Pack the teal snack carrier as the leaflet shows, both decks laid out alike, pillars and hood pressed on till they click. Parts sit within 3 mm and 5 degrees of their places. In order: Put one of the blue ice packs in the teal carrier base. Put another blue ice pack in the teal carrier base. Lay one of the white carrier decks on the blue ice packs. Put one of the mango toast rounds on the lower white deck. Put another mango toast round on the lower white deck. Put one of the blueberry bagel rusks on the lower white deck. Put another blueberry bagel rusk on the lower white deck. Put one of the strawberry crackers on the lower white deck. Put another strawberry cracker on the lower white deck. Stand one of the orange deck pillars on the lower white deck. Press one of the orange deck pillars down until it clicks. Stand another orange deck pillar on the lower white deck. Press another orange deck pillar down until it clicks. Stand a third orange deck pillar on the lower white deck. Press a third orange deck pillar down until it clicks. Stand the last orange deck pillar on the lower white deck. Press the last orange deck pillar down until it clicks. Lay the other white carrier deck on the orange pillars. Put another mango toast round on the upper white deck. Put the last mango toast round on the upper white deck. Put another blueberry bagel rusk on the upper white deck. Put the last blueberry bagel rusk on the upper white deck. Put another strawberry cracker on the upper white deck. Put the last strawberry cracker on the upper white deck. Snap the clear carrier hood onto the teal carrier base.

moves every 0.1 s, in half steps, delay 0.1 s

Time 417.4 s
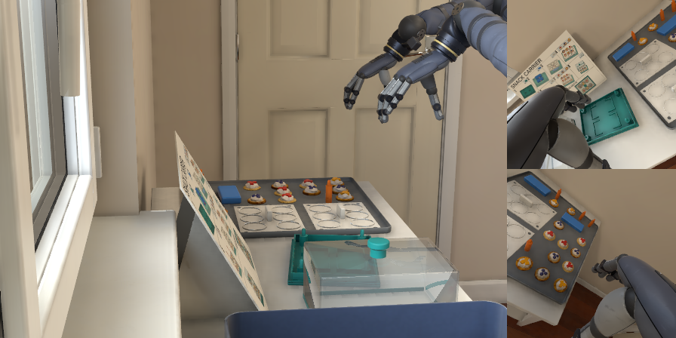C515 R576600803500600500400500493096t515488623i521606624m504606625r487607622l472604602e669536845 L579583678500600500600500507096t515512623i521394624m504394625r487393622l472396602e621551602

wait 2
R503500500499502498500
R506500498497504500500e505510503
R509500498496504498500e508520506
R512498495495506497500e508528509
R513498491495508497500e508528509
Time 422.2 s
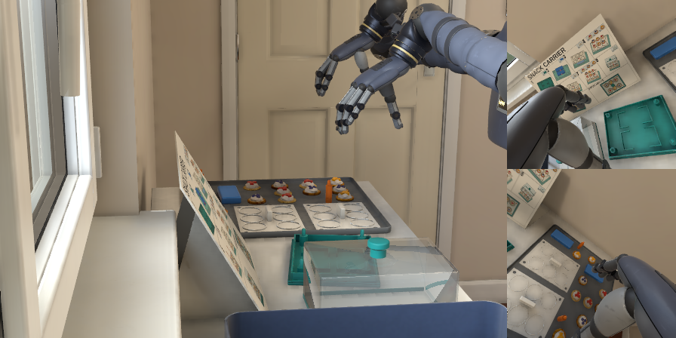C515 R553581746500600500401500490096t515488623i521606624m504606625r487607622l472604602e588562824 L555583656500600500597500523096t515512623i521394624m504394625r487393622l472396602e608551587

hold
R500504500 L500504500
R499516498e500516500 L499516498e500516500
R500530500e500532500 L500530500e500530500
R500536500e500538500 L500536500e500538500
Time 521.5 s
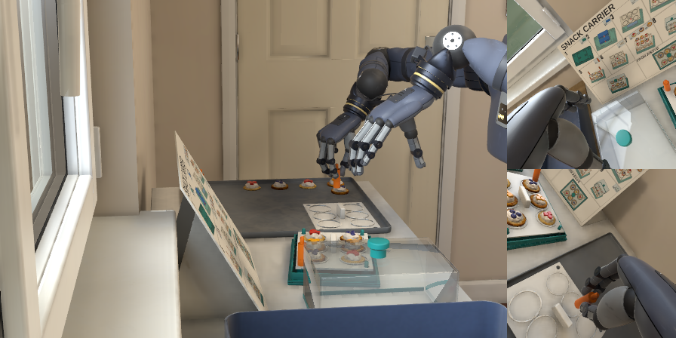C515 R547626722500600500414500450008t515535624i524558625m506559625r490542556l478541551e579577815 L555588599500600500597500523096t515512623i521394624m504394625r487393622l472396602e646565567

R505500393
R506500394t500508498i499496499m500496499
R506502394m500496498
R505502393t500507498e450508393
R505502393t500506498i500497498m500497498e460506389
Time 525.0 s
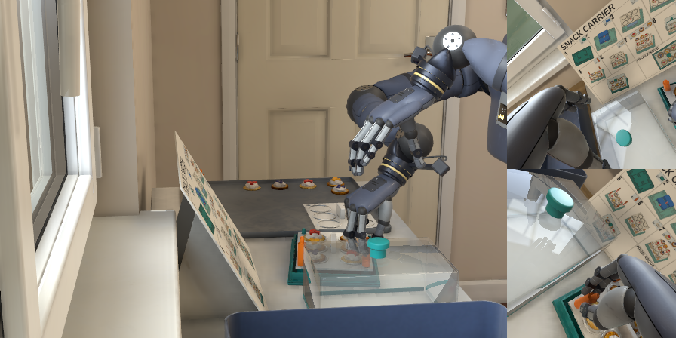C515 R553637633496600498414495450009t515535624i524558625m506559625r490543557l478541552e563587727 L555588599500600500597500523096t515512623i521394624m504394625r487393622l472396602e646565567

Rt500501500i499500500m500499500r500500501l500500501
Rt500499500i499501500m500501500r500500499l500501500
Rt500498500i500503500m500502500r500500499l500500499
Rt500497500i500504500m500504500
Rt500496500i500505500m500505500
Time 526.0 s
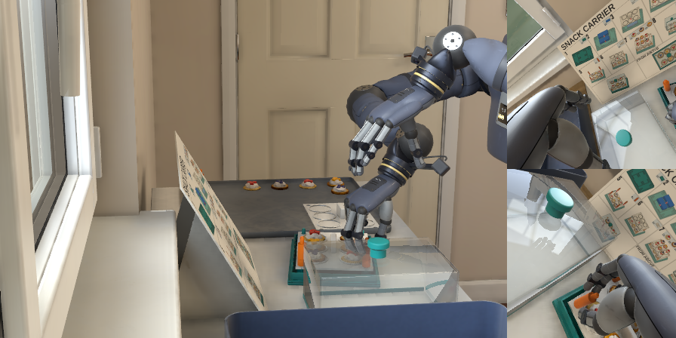C515 R553637633496600498414495450025t514526624i523567625m506567625r490542561l478540555e563587727 L555588599500600500597500523096t515512623i521394624m504394625r487393622l472396602e646565567

R500484500i500501500l501499503
R500470500r500498503
R500456500502500496500r500500502l500500501
R497452500503500492500l500500501e496470495
R481470490502500493500e499472490
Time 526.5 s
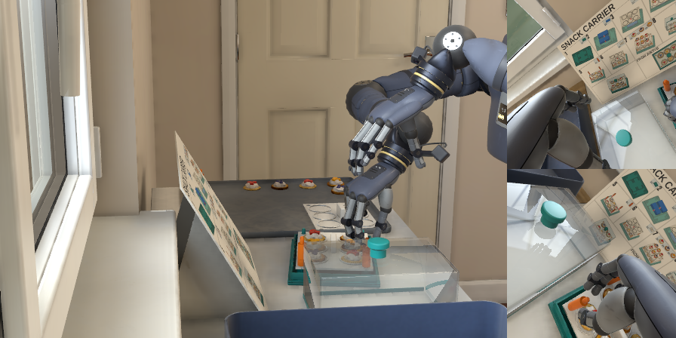C515 R553630633498600499414497450026t514526624i523568625m506567625r490540565l479539558e562584727 L555588599500600500597500523096t515512623i521394624m504394625r487393622l472396602e646565567

R467492483e504490486
R477506488502500499500
R492514497l500500501
R500518500
R503520503
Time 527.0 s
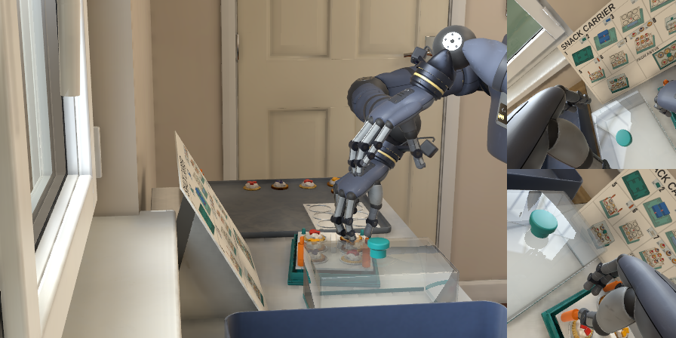C515 R548630631500600500414500450026t514526624i523568625m506567625r490540566l478539559e563582724 L555588598500600500597500523096t515512623i521394624m504394625r487393622l472396602e646565567

R503524503t501499500
R500530503
hold
R497528503t502497502
Rt502496502
Rt502495502
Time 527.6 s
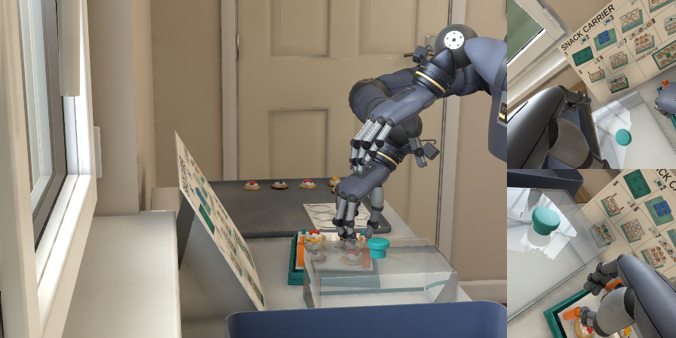C515 R549630631500600500414500449023t514529623i523568625m506567625r490540566l478539560e563583725 L556587599500600500597500523096t515512623i521394624m504394625r487393622l472396602e646565567

R496524501t503494502
R496502501t503494503
R494478508t502493502i500501500m500501500
R479470537498504501500t501493502
R459474572498510501500t499499500e474482565
R448486593498512501500t499502499
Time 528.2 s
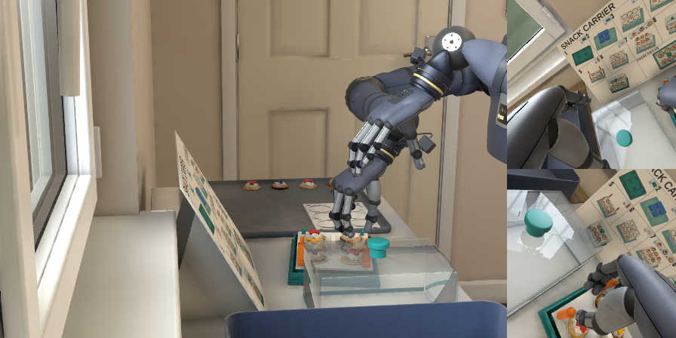C515 R547627634500600500413500451031t516522625i523568625m506568625r490540566l478539560e561581728 L555588598500600500597500523096t515512623i521394624m504394625r487393622l472396602e646565567

R445494598500512500500t499503499
R445500598502512499500t499502499
R445502595500514500500e491500587
R446502597500514500500e495498583
R445502598502512499500e500496582
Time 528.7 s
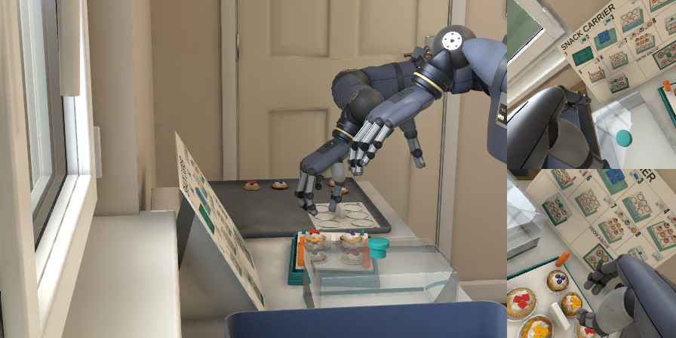C515 R531625660500600499408499462028t515525624i523569625m506568625r490540566l478539560e556580751 L555588598500600500597500523096t515512623i521394624m504394625r487393622l472396602e646565567

R445502598502512499500e504498581
R443502597500512500500e507496576
R443502597501512502500
R445500598501512502500
R446502597500514500500
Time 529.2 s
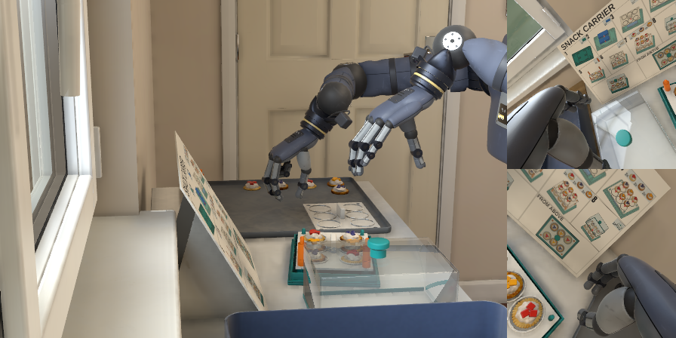C515 R514626689499600500404499474028t515525624i523569625m506568625r490540566l478539560e558580777 L555588599500600500597500523096t515512623i521394624m504394625r487393622l472396602e646565567

R446502597500514500500
R445502598500512500500e519492555
R445500598500512500500e520488554
R445500598500512500500
R445502598500512500500
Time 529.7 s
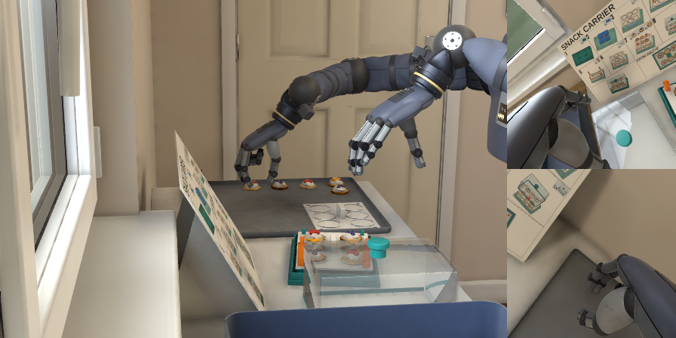C515 R499626716500600499401500486028t515525624i523569625m506568625r490540566l478539560e563579792 L555588599500600500597500523096t515512623i521394624m504394625r487393622l472396602e646565567

R443502597500512500500
R446502597501514502500
R446500597501514502500e511492522
R445500598500512500500e510494518
R445500598500512500500e508498512
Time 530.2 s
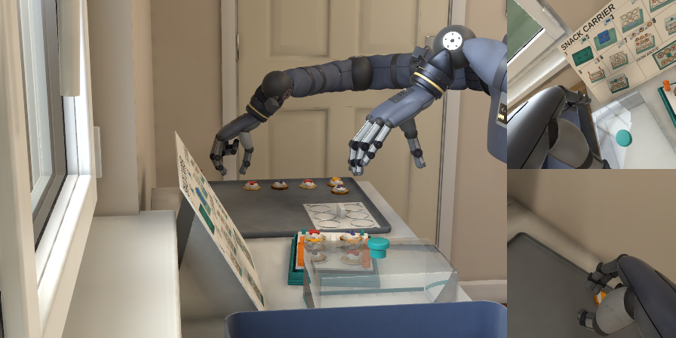C515 R484627740500600500400500497028t515525624i523569625m506568625r490540566l478539560e566578799 L555588599500600500597500523096t515512623i521394624m504394625r487393622l472396602e646565567

R446504597500514500500e500496503
R445508595501514502500
R448516590501512502500
R461530568500510500500
R475536545501508502500
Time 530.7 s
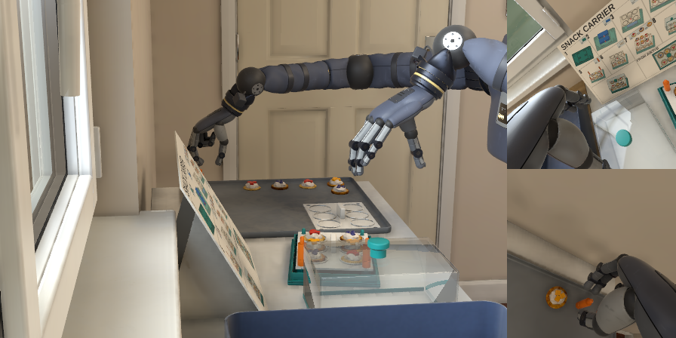C515 R469628766500600500400500508028t515525624i523569625m506568625r490540566l478539560e566578799 L555588599500600500597500523096t515512623i521394624m504394625r487393622l472396602e646565567

R489524520501504502500
R497508505
hold
hold
R497520500
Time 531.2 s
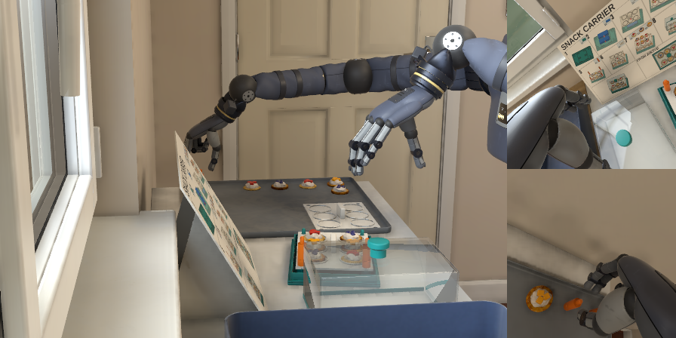C515 R466633772500600500401500512028t515525624i523569625m506568625r490540566l478539560e566581797 L555588599500600500597500523096t515512623i521394624m504394625r487393622l472396602e646565567

R496540498
R497546497
R499538498t500504500i500497500m500496500
R500528500t500510500i500490500m500495500
R501518502t500505500m500495500
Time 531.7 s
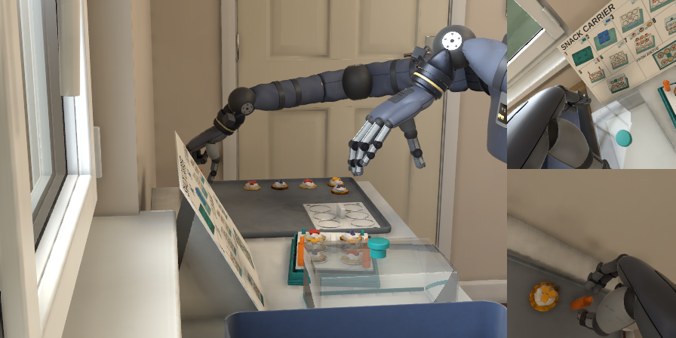C515 R465643772500600500401500512024t515527624i523567625m506566625r490540566l478539560e565585794 L555588599500600500597500523096t515512623i521394624m504394625r487393622l472396602e646565567

R501510502t500504500i500496500m500495500
R500504500t500503500i500498500m500495500
Rt501509497i499497499m500496498r500500499l501501499
Rt500502500i500499500m500498500r500500501l501500500
Rt500506498i500497499m500497499r500500499l500500499
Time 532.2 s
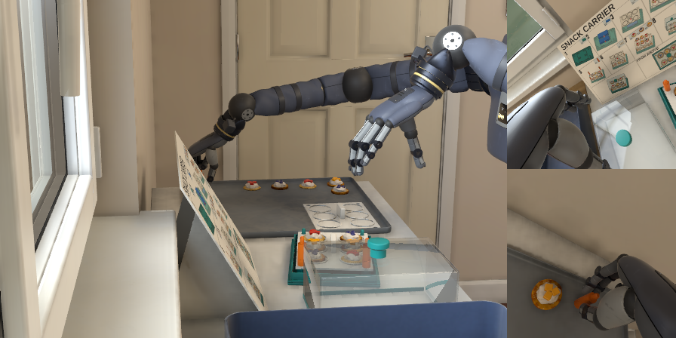C515 R465645772500600500401500512010t515534624i523559625m506560625r490540566l478539560e565586794 L555588599500600500597500523096t515512623i521394624m504394625r487393622l472396602e646565567

Rt501514495i499493497m500493497r500500497l500500498
R500496500t502521492i498490496m499490495l501500497
R500476500t502518494i498491497r500500497l501501497
R505454496500496500500r500500497
R519440473500490500500t501517494l500500498e508470525
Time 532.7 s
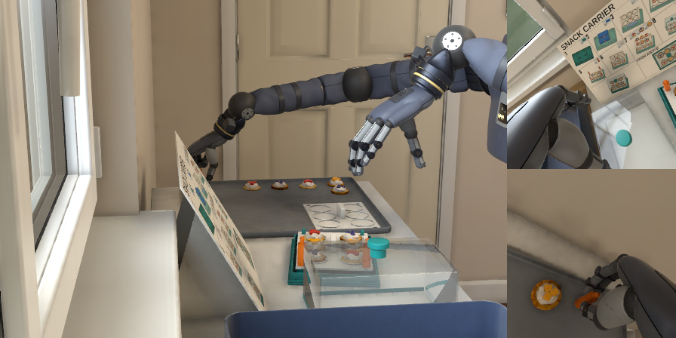C515 R465643772500600500401500512007t516536623i523559625m505559624r490540563l479539557e565585794 L555588599500600500597500523096t515512623i521394624m504394625r487393622l472396602e646565567

R534440447500486500500t501515494m501492497r500500497l500500498e511470528
R548458427500484500500t500513495i499492497m501493497l500500498e510482523
R556478415500482500500t500512496i499493498m500494498r500501497l500501498e510494518
R558494411500482500500t500511497i499494498l500501498e505500509
R558500411499482498500t500510497m500494498r500501498l500501498e503504503
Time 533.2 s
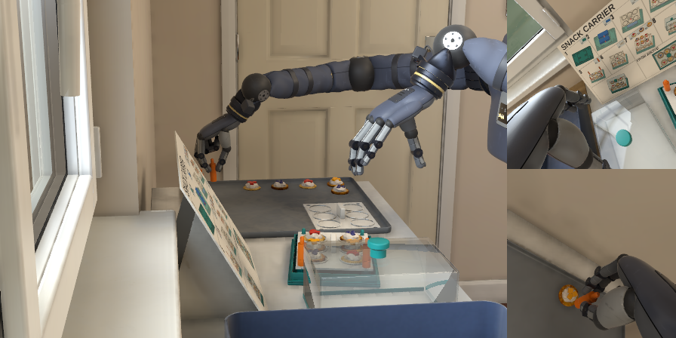C515 R475631757499600500400499499007t516536624i524558625m506559625r490541559l479540553e568580801 L555587599500600500597500523096t515512623i521394624m504394625r487393622l472396602e646565567

R558502411500482497500t500509497i499495498m500495498e495500494
R558502411502482499500t500508497i499496498m500496498r499501499l500501499
R558502411500482500500t499507498i499497499m500497499
R559502409499482498500t499506498r500501499
R559502409499482498500t500510497i499495499m500495498r500501499
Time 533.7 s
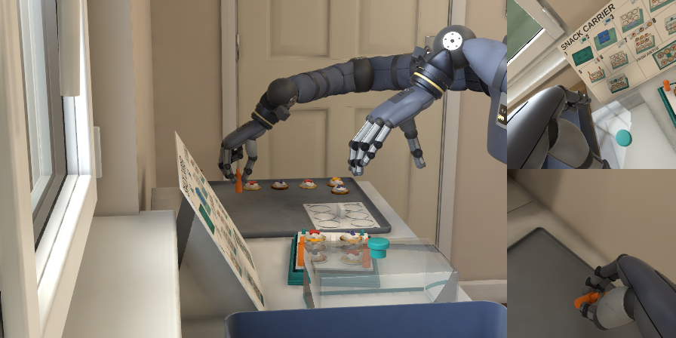C515 R491631732499600501402499482008t515535624i523559625m506559625r490542557l478542551e567580799 L555588599500600500597500523096t515512623i521394624m504394625r487393622l472396602e646565567

R556502409499482498500
R556502409499482498500e483502465
R558502411500482500500t500508498e482502460
R559500412500484500500i500496499m500496498e481502456
R559502412499484498500t500507498i500497499e482506455
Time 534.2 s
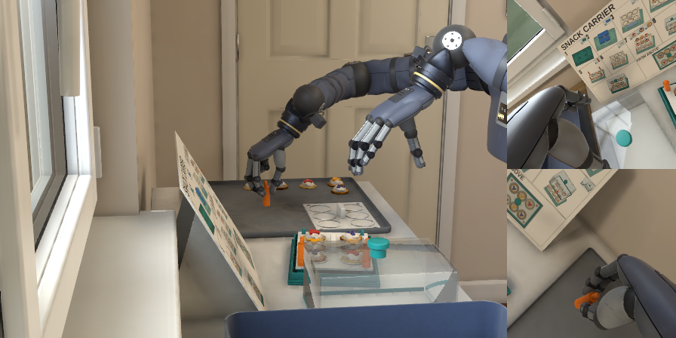C515 R507631708499600500406499466008t515535624i523558625m506559625r490543556l478542551e563582791 L555588599500600500597500523096t515512623i521394624m504394625r487393622l472396602e646565567

R558500411500482500500t500506498i500498499m500497499e482508449
R555502413500482500500t500505498m500498499e483506443
R548502427500486500500t500504499i499499499r500500501l501500501
R535502446500490500500t500505498i499498499
R519502473499494498500t500509497i499496499m500495498
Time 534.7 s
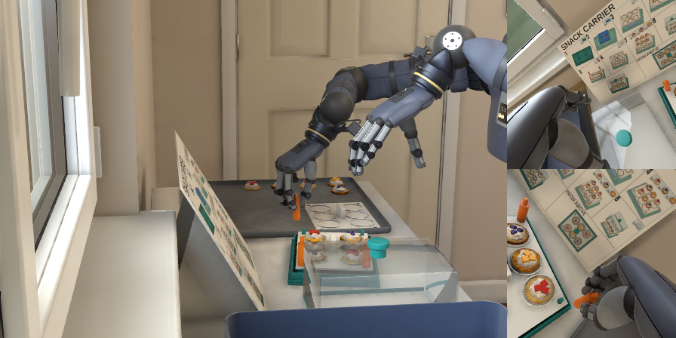C515 R524632683499600500413500451009t515535624i523559625m506559625r490543556l478542551e558584775 L555588598500600500597500523096t515512623i521394624m504394625r487393622l472396602e646565567

R505500493t501512496i499494498m500494497
Rt501514495i499493497m499492496r500500499l500500499
Ri499493498
R500500500500500503500t501515495i499493498
R503504500498500507500t502517494i499492497m500492496
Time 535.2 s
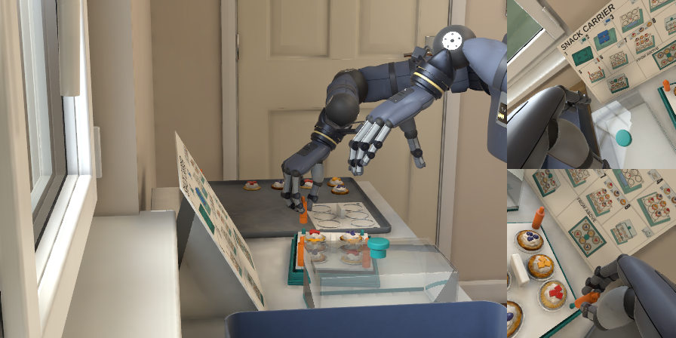C515 R525632681500600500414500449007t515536623i524558625m506559624r490542556l478542551e558584774 L555588599500600500597500523096t515512623i521394624m504394625r487393622l472396602e646565567

R505508503495500510500m500492497
R505508503497500508500t501515495
R501508502i498493498
R502510499
R502512499t501513496i498494498m500493497
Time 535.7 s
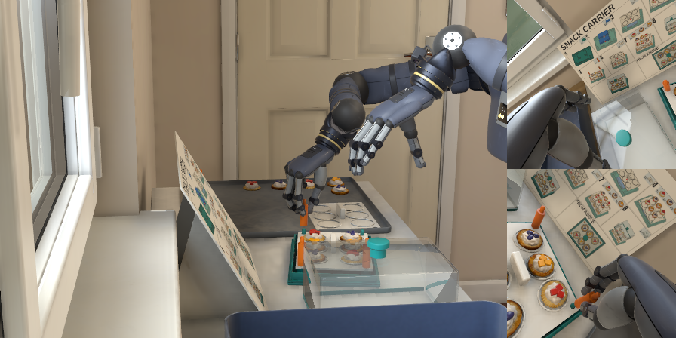C515 R526634682494600498414494450007t515536624i524558624m506559625r490542556l478542551e559586776 L555588599500600500597500523096t515512623i521394624m504394625r487393622l472396602e646565567

R500512500t501511496m500494497
R500512500t501510497i499495498m500494498
R500510500t500509497m500495498
R500506500
Rt500508498i499496499
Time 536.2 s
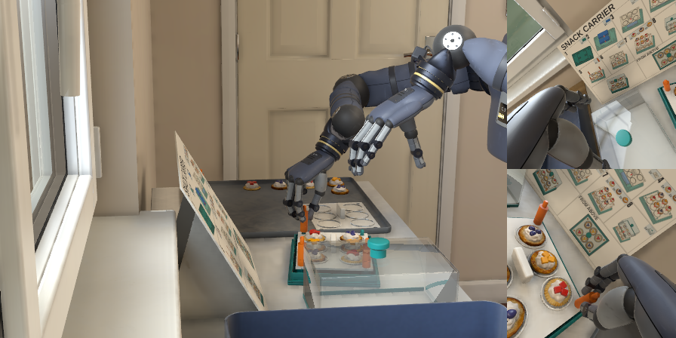C515 R526637681494600498414494449008t515535624i524558625m506559625r490542556l478542551e559588776 L555588599500600500597500523096t515512623i521394624m504394625r487393622l472396602e646565567

hold
Rm500496498
Rt500508498
Rt500505498i499498499m500497499
Rt500502500i500499500m500499500
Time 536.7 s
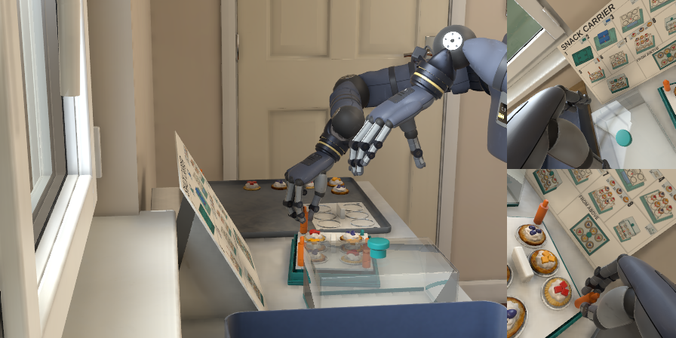C515 R526637681494600498414494450008t515535624i523558625m506559625r490542556l478542551e559588776 L555588599500600500597500523096t515512623i521394624m504394625r487393622l472396602e646565567

Rt500499500i500501500m500501500
Rt500498500i500502500m500502500
Rt500497500i500503500m500503500
Rt500496500i500504500m500504500
Rt500494500i500506500m500506500r500500503l500498504
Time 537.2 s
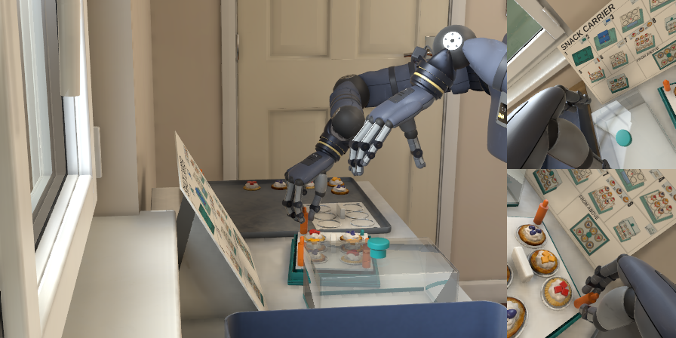C515 R526637681494600498414494450016t515531624i524562625m506562625r490542556l478542551e559588776 L555588599500600500597500523096t515512623i521394624m504394625r487393622l472396602e646565567

Ri500505500r500499504l500499503
Ri500504500r500500505l501498506
Rr500499504
R500498500r500500503l500500503
R500486500r500500502l500500502
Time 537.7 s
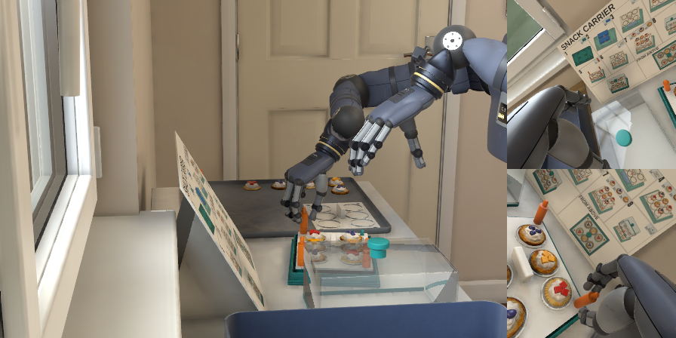C515 R526637681494600498414494450025t515527624i524567625m506567625r490541563l479539557e559588776 L555588599500600500597500523096t515512623i521394624m504394625r487393622l472396602e646565567

R500470500r500500502l500500502
R498454501503500495500e492466497
R496450498505500488500
R482468489r500499501
R469492482
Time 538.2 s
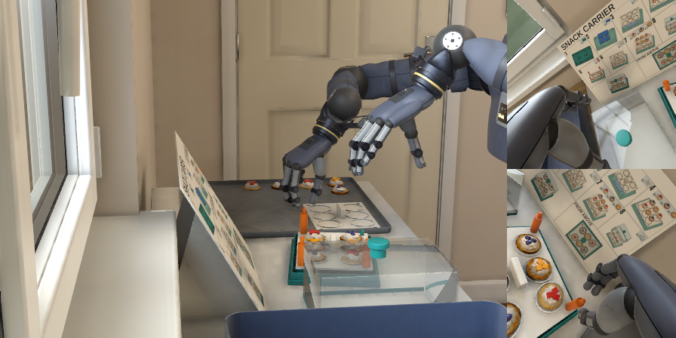C515 R524627680499600500414499449025t515527624i524567625m506567625r490541565l478539559e558582773 L555588599500600500597500523096t515512623i521394624m504394625r487393622l472396602e646565567

R477506488r500499501
R492512497
R498518501500500500500
R501522502
R503524503
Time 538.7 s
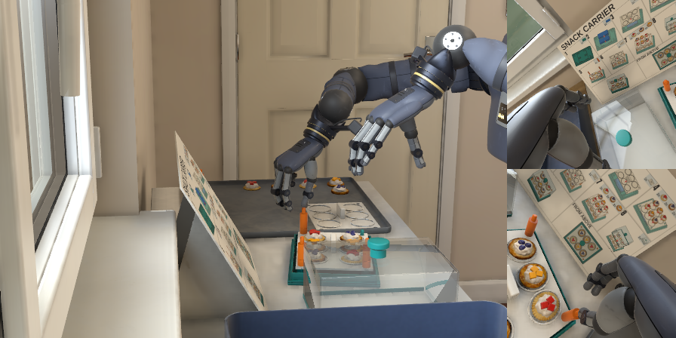C515 R521630679499600500414499449025t514527624i524567625m506567625r490540566l479539559e557583771 L555587599500600500597500523096t515512623i521394624m504394625r487393622l472396602e646565567

R501530504t501498501
R498530504
Rt502496501
Rt502495502
hold
R498524504t502494502
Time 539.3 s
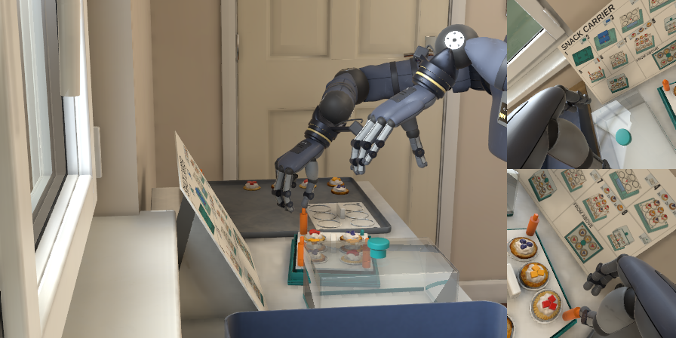C515 R521630679499600500414499449023t514529623i524567625m506567625r490540566l479539559e557583771 L556587599500600500597500523096t515512623i521394624m504394625r487393622l472396602e646565567

R498504504
R495480510t503493502i500501500m500501500
R480470535500506500500t502492502e503480531
R468472567498512501500t500499500m500501500e508478549
R458486589498516501500t498503499e515486564
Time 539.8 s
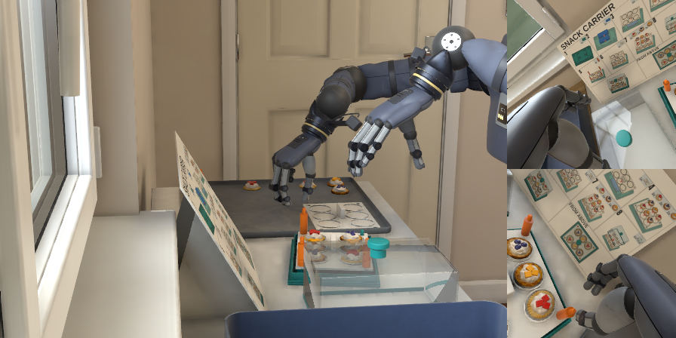C515 R519627682500600501413501451031t517522626i524568625m506568625r490540566l479539559e557581774 L555588598500600500597500523096t515512623i521394624m504394625r487393622l472396602e646565567

R452496597500516500500
R449502597500516500500
R450504596500516500500
R450502596500516500500
R452500597501516502500e522490547
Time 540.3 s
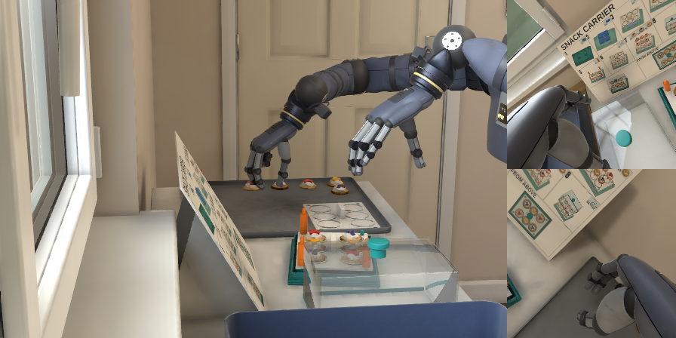C515 R506626707500600500406500465028t515525625i524568625m506568625r490540566l479539559e563580791 L555588599500600500597500523096t515512623i521394624m504394625r487393622l472396602e646565567

R452502597501516502500
R450500596500516500500
R450502596500516500500
R452502597500516500500
R452502597500518500500
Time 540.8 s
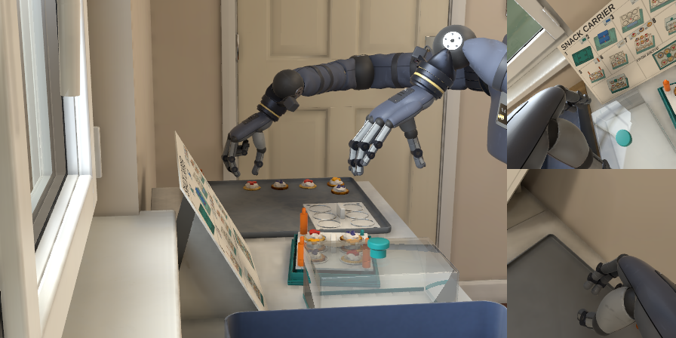C515 R491626737500600500402500481028t515525625i524568625m506568625r490540566l479539559e569579803 L555588599500600500597500523096t515512623i521394624m504394625r487393622l472396602e646565567

R450502596500518500500e512492516
R450502596501516502500
R452502597501516502500
R453504596500516500500
R452504594500516500500
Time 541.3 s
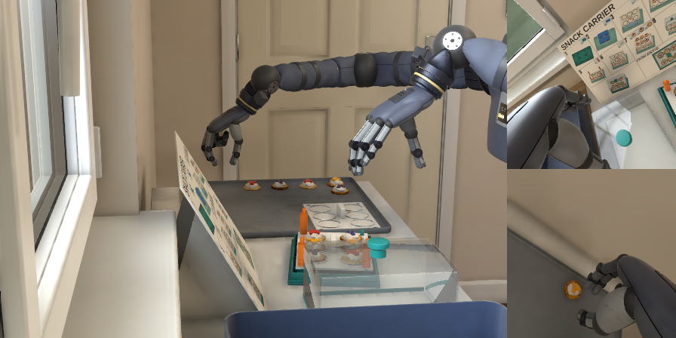C515 R478626760500600500400500495028t515525625i524568625m506568625r490540566l479539559e571578806 L555588599500600500597500523096t515512623i521394624m504394625r487393622l472396602e646565567

R452510594501516502500
R454518590501516502500
R467528568501514502500
R478532542501510502500
R490522519
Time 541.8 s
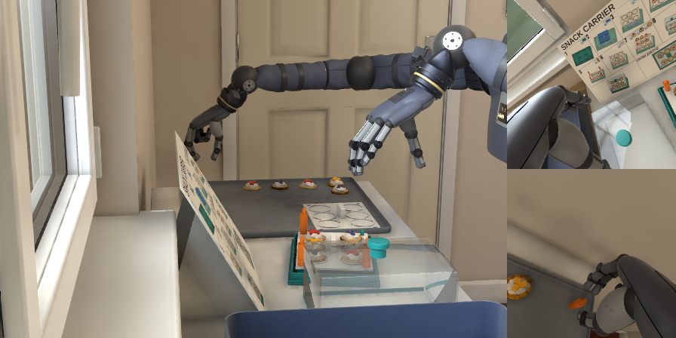C515 R466631785500600500401500510028t515525625i524568625m506568625r490540566l479539559e568580801 L555588599500600500597500523096t515512623i521394624m504394625r487393622l472396602e646565567

R497508505500502500500
hold
hold
R496510498
R490520498
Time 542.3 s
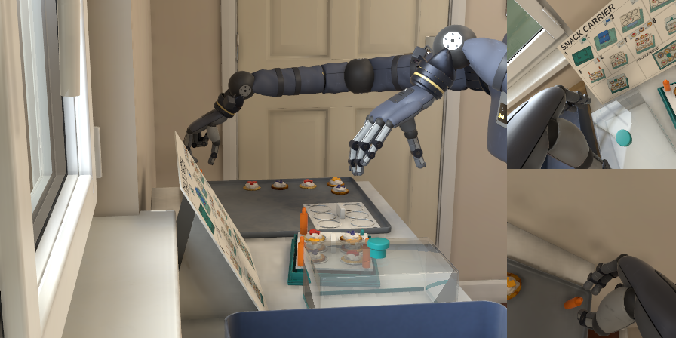C515 R464633787500600500401500512028t515525625i524568625m506568625r490540566l479539559e567581799 L555588599500600500597500523096t515512623i521394624m504394625r487393622l472396602e646565567

R492524497e494502487
R497526500501500502500
R500530500
R503534500t500505500i500497500m500496500
R500528500t500506500i500491500m500495500
